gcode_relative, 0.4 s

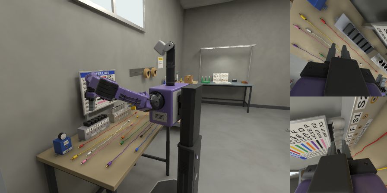R 550 -97 127, 74 63 -26, -16 -21 -96, 22. L 467 376 228, 9 6 -99, 66 -75 1, 22. Base. Camera -390 943 521, 56 -80 -22, -82 -57 -2

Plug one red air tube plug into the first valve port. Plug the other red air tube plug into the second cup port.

T1 G91 G1 X10.0 Y-9.9 Z-0.7 A7.1 B6.6 C11.5 S22.0
T2 G91 G1 X-5.9 Y12.7 Z-13.5 A0.4 B-0.5 C7.4 S22.0
